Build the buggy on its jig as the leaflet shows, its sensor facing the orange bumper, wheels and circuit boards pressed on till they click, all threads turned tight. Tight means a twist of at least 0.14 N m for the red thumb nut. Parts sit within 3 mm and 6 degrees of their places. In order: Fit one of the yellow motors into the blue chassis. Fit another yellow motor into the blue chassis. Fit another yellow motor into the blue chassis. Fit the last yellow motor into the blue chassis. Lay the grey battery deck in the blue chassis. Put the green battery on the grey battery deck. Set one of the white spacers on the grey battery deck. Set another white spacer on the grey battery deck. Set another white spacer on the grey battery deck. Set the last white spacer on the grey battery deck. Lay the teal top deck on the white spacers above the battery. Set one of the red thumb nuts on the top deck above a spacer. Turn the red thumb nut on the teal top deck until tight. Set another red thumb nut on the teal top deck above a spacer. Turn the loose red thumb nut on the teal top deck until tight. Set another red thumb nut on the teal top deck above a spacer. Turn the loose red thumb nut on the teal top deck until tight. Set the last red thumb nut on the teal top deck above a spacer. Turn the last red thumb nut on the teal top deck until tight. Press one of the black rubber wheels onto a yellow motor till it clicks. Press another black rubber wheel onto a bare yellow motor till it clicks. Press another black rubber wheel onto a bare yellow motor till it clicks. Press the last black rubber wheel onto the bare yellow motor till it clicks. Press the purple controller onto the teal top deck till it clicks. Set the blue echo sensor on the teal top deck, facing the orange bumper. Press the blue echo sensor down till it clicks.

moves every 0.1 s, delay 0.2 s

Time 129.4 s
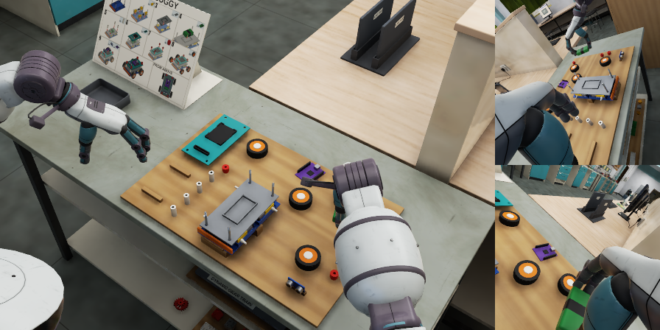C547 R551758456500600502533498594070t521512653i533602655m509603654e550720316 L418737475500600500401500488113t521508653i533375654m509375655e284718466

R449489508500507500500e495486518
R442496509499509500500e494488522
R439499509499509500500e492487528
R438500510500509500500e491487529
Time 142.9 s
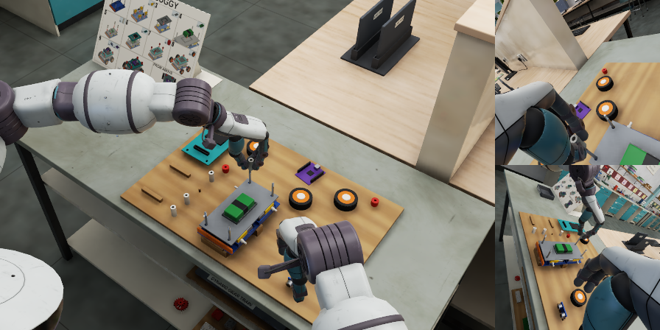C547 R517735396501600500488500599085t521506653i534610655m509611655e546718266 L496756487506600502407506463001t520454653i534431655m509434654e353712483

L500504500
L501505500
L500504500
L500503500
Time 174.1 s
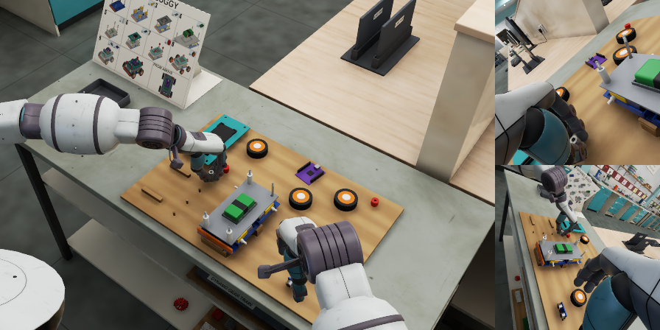C547 R517735396501600500488500599085t521506653i534610655m509611655e546719266 L471781500504600503416505445002t522454653i534432655m509432654e330723483

L500471500
L500468499
L504465498e505485499
Re500500501 L508468495500501500500e510484499
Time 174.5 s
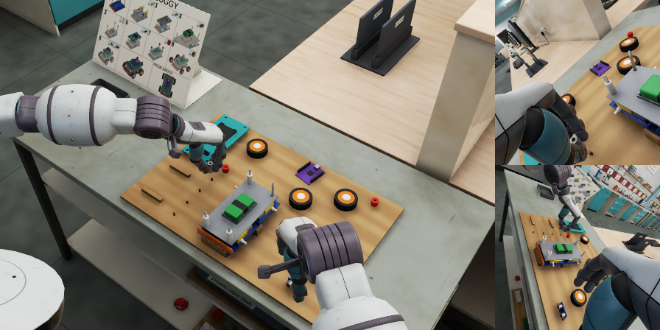C547 R517735396501600500488500599085t521506653i534610655m509611655e546719266 L471771500505600503417506445002t522454653i534432655m509432654e330719483

L518471489501503500500e518486500
L528473483501504500500e525484500
L539482475501506500500e537488501
L548485471502507499500e543489500
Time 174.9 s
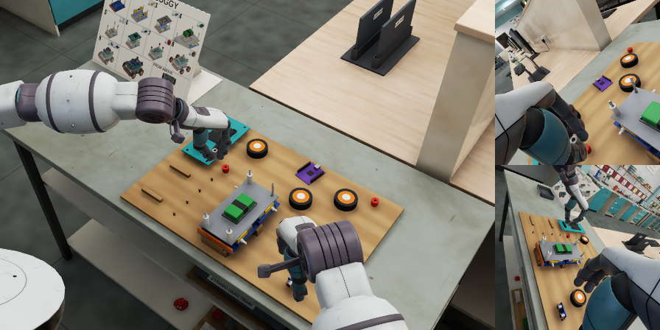C547 R517735396501600500488500599085t521506653i534610655m509611655e546719266 L476757497505600504415506448002t522454653i534432655m509432654e333713482

L551491468502507499500e546492499
L551489468502507499500e546492497
L545490471501507499500t499493498e543492495
L538493476501506499500
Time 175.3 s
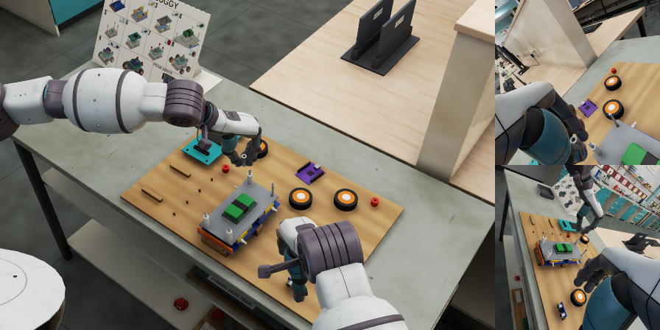C547 R517735396501600500488500599085t521506653i534610655m509611655e546719266 L495752485506600505410507456002t522454653i534432655m509432654e351708482

L526501484501504499500t499492498
L515514490501502499500t500491497i499505498
L507517497
L501516500m500504498
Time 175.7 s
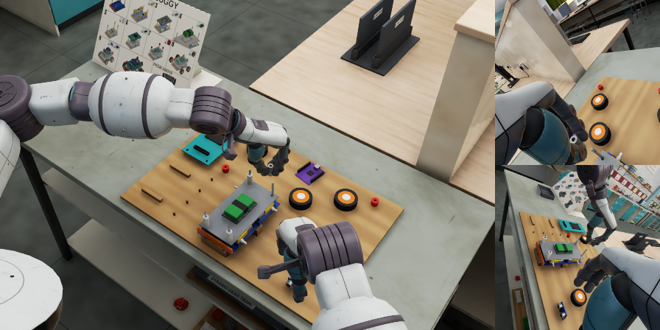C547 R517735396501600500488500599085t521506653i534610655m509611655e546718266 L509750476506600506407508463002t521454653i534432655m509432654e367706480

L499509500
Lt499495499i499503499m500503499
hold
hold
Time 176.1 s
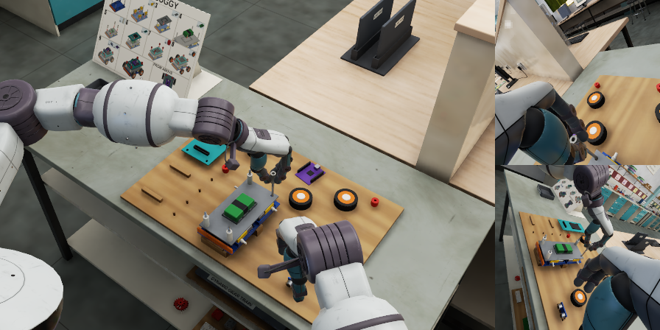C547 R517735396501600500488500599085t521506653i534610655m509611655e546718266 L510756476507600507407509463001t521454653i534433654m509432654e368710481

Lt500494498
L500501501497500501500
L500501502495500501500
hold
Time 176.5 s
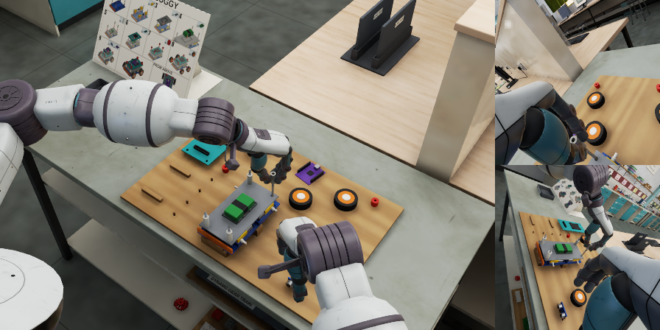C547 R517735396501600500488500599085t521506653i534610655m509611655e546718266 L511756475507600506407509463002t521454653i534432655m509432655e368710481

L500502501
L500504500
L500505500
L500504500e499498500
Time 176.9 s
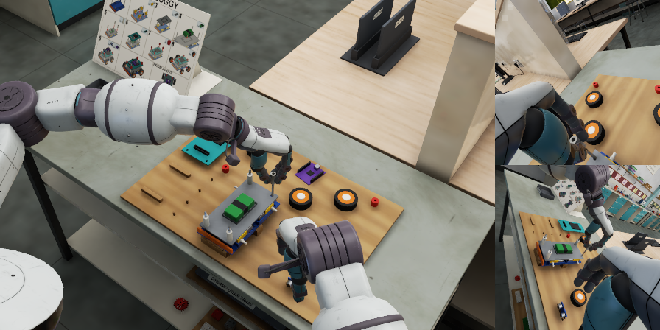C547 R517735396501600500488500599085t521506653i534610655m509611655e546718266 L511756476506600502407507463002t521454653i534432655m509432655e368711481

L500503500
L500502500
hold
hold
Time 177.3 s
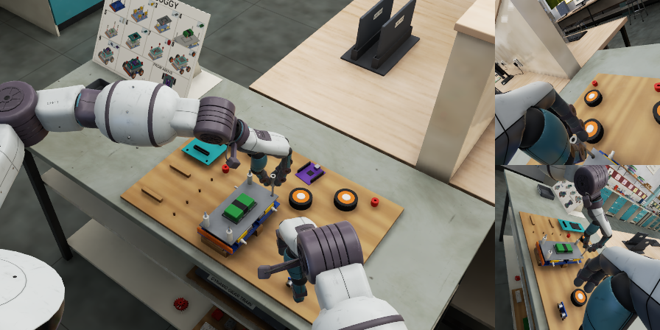C547 R517735396501600500488500599085t521506653i534610655m509611655e546719266 L511758476507600502407507463002t521454653i534432655m509432655e368711481

hold
L500504500
L500508500500500501500
L500514500
L500519500
